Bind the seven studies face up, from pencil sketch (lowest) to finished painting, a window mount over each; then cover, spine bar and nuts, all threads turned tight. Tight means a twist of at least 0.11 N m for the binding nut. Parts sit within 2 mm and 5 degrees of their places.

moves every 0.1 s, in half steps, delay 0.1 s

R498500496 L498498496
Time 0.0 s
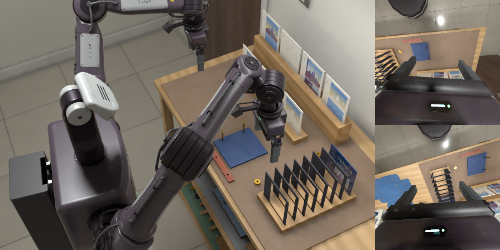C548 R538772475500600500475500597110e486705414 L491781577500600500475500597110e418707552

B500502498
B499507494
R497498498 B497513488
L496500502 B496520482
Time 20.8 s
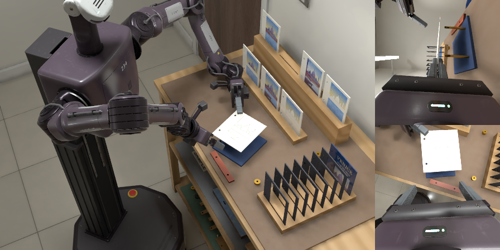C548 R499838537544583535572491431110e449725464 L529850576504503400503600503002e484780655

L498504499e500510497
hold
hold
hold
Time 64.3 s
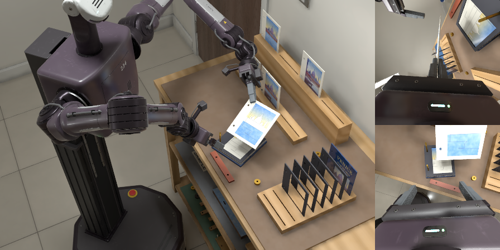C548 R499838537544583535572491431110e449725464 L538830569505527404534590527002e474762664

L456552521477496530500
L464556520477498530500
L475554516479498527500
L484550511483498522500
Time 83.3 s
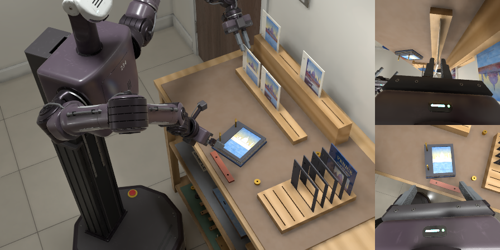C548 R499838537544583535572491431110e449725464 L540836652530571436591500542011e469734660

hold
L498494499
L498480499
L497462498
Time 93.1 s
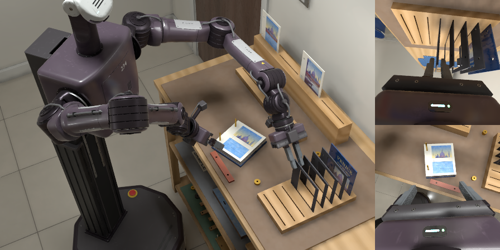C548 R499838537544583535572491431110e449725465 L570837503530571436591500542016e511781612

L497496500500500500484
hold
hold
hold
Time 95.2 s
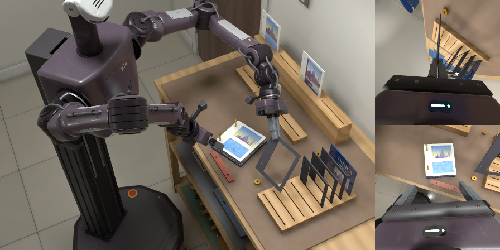C548 R499838537544583535572491431110e449725464 L554830528508553416572555542002e496783642

L457514568478494528500
L456516567477494530500
L457516568477492530500
L459518569478492531500
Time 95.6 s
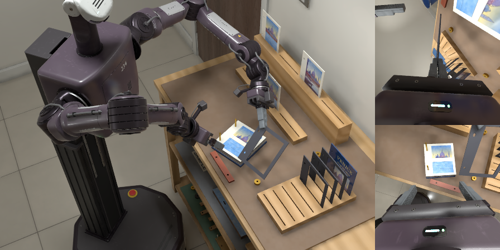C548 R499838537544583535572491431110e449725464 L545833544502539408555577534002e485780654

L462518569478494531500
L463518567477494530500
L464520566477492530500
L465524564478492528500
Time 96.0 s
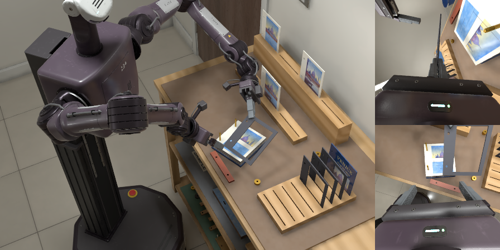C548 R499838537544583535572491431110e449725464 L537838559499523403533592522002e478774661

L468530561478492528500
L473534548479494527500
L483536532483496522500
L489532517489496514500e500544487
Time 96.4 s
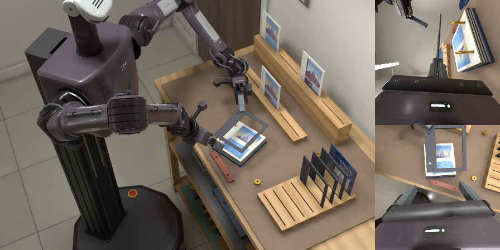C548 R499838537544583535572491431110e449725464 L530845573501508400510599508002e475778662

L495526504495498506500
L497516498
L497508498
L498502499
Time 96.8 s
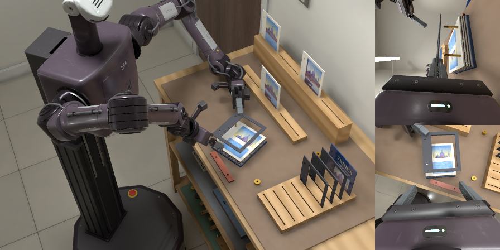C548 R499838537544583535572491431110e449725464 L529851575502502400503600502002e475784660

L498500499
hold
hold
L497498500
L499500502
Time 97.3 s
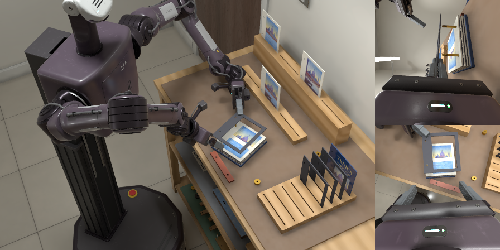C548 R499838537544583535572491431110e449725464 L529851575502503400503600503002e475785659

L499506502
L498510499
L497512498503500502500
L496516499506500505500
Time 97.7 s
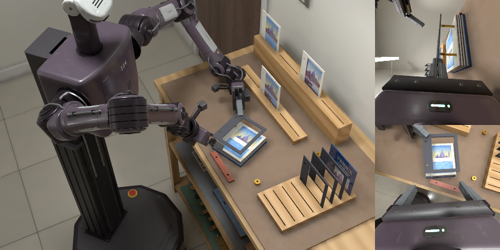C548 R499838537544583535572491431110e449725464 L529853575502503400503600503002e475786659

L497522500509500505500
L497528500512500501500
L498518499
L497512500
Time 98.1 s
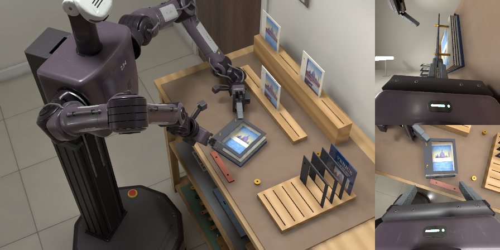C548 R499838537544583535572491431110e449725464 L529857575502507400500600507003e476787658

hold
hold
L497496500505498494500
L497486500502498494500
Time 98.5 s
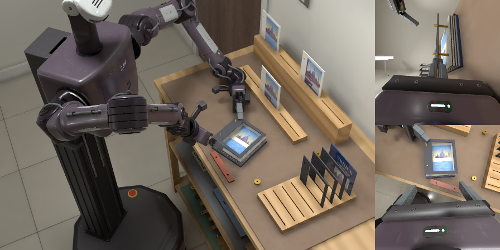C548 R499838537544583535572491431110e449725464 L529858575502507400499600507003e476787658

L497480500499500494500
L498476499496500495500
L497474498492500497500
L496476499492500497500
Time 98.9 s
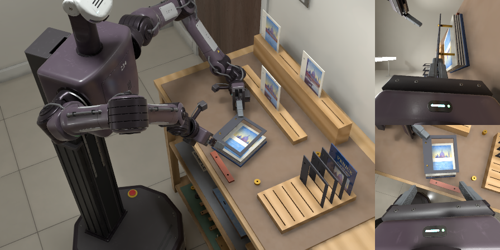C548 R499838537544583535572491431110e449725464 L529854575503505400503600505002e475785659

hold
L497494500
hold
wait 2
L498502499
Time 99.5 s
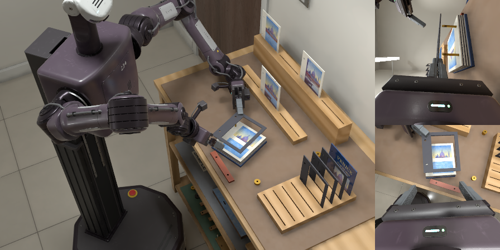C548 R499838537544583535572491431110e449725464 L529851575503503400504600503002e475785660

L498506499
L497508498
L496512499503498502500
L497514500506498505500
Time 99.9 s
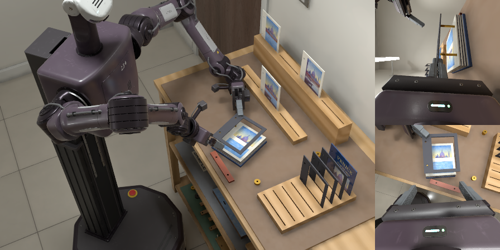C548 R499838537544583535572491431110e449725464 L529853575503503400504600503002e475786659

L497508500
L498502499
hold
hold
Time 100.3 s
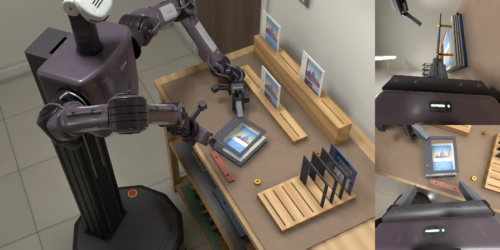C548 R499838537544583535572491431110e449725464 L529855575503505400501600505002e475786659

L498512499504502501500
L498524499510502500500
L496518499
hold
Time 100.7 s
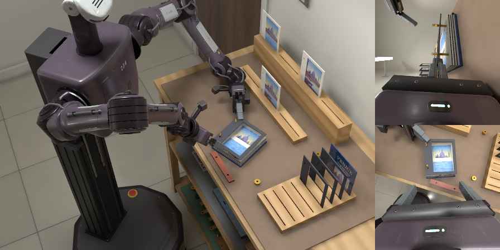C548 R499838537544583535572491431110e449725464 L529859575502509400501600509002e476786659

hold
hold
L497498500500500500516
hold
hold
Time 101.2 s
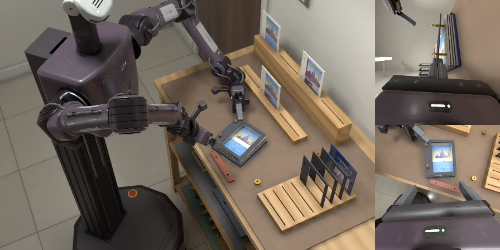C548 R499838537544583535572491431110e449725464 L529859575503510401501600510002e476786659

hold
hold
hold
L497496513504500501500
L498498539513500500500
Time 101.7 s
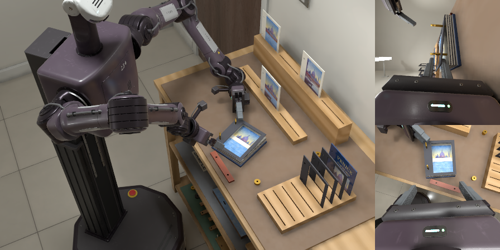C548 R499838537544583535572491431110e449725464 L529859575503510401501600510018e476786659

L496494558518500499500
L494488566520500500500
L498472564521502493500
L503446561519506482500
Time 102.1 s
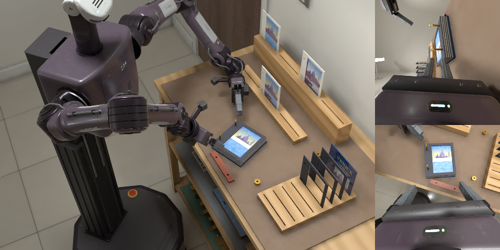C548 R499838537544583535572491431110e449725464 L529858587503522402501598522018e475776662

L509432560518510473500
L514434564518512471500
L517440569518512471500
L519444573516512469500
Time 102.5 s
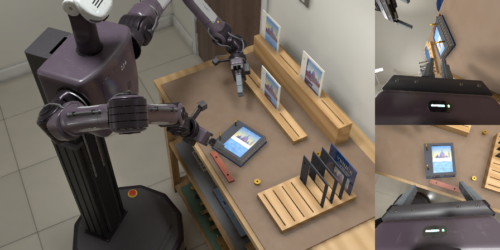C548 R499838537544583535572491431110e449725464 L531845601502535406519592535018e473758664

L521446577516512469500
L520446579516510472500
L521446580518510471500
L522448583516512469500
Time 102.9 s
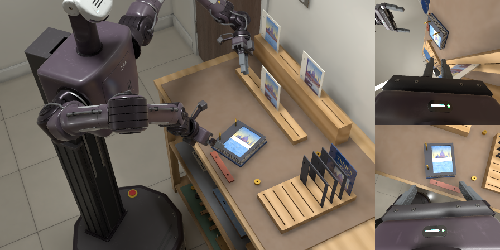C548 R499838537544583535572491431110e449725464 L536834618504547412542579544018e470745664

L523448584516512469500
L524450587518510471500
L524450587516510472500
L524452587516510472500
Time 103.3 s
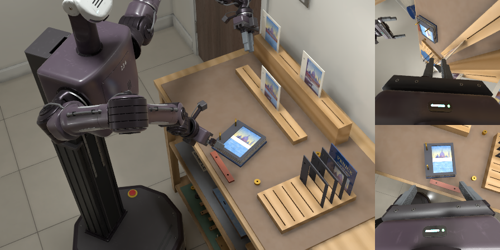C548 R499838537544583535572491431110e449725464 L542823637508557418562561549018e467739663

L523454588516510472500
L521456590518512471500
L523458591518512471500
L524462590516510469500
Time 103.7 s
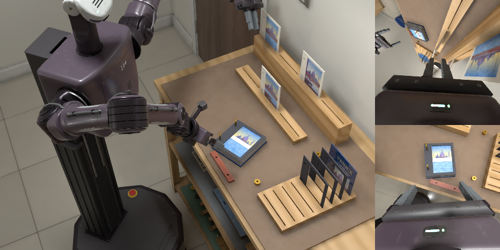C548 R499838537544583535572491431110e449725464 L547814655514563424576543549018e467739663

L525466588516510469500
L528474588518512471500
L525486572515510474500
L519500548511506483500
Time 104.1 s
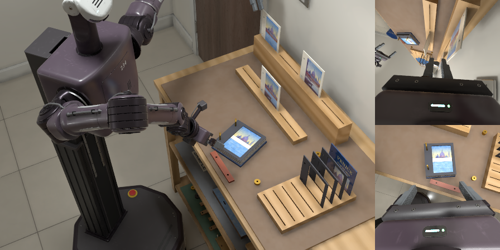C548 R499838537544583535572491431110e449725464 L554805677524569432588514545018e471748664

L515506529508504486500
L511506521507502488500
L504502511
hold
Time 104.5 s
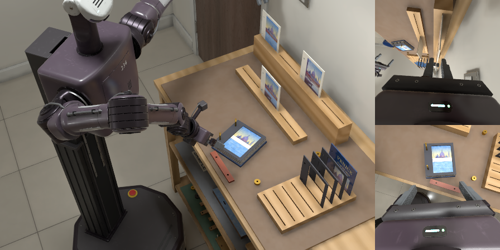C548 R499838537544583535572491431110e449725464 L559806687529570435591501542018e477755662

hold
hold
hold
L500524480500500500497
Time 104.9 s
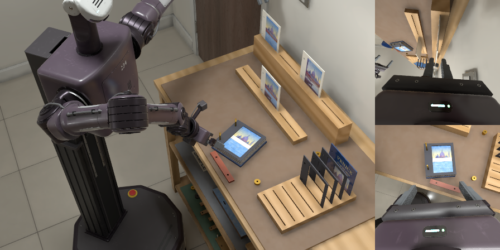C548 R499838537544583535572491431110e449725464 L560807687530571436591500542018e477756662

L506548469
L504550472
L501534483
L496516489
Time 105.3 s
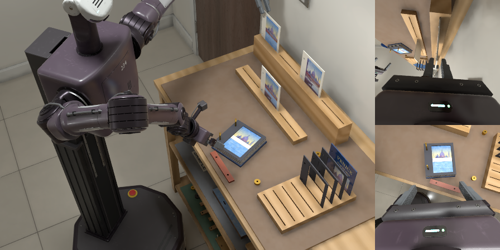C548 R499838537544583535572491431110e449725464 L562816683529571435591500542015e478757661

hold
hold
hold
hold
hold
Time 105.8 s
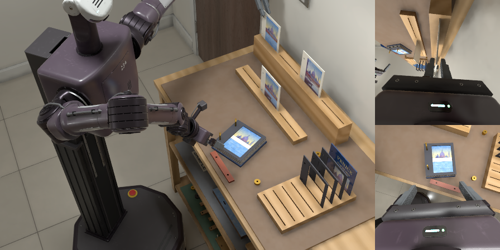C548 R499838537544583535572491431110e449725464 L562817682530571436591500542015e478757661

L492496497500500500485
hold
hold
hold
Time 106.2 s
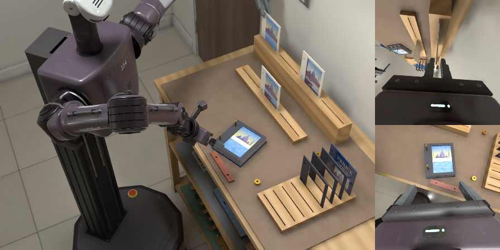C548 R499838537544583535572491431110e449725464 L562817683530571436591500542015e478757661

hold
hold
L494494495501500498500
L494480495
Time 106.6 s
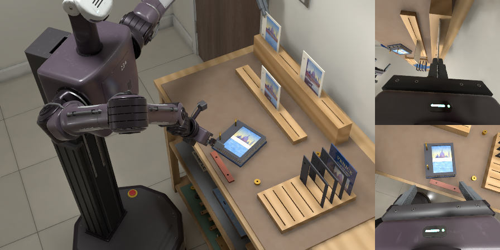C548 R499838537544583535572491431110e449725464 L562817683529571436591501542002e478757661

L494460495
L494446495
L492438491497498500500
L485434468490496510500
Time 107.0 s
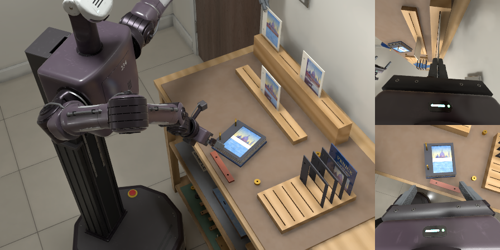C548 R499838537544583535572491431110e449725464 L562809682530571436591500542002e477754662

L477436442480496520500
L469452423474494523500
L464472409473494525500
L462488402473492525500
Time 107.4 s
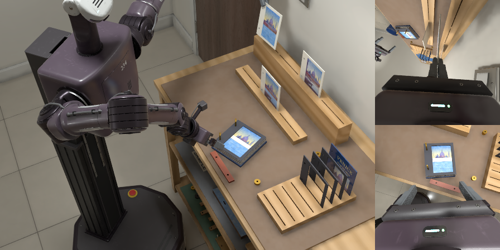C548 R499838537544583535572491431110e449725464 L558798669523564427587520545002e471745663

L463500401475492526500
L463510401476494527500
L462518399476496527500
L463524401476494527500
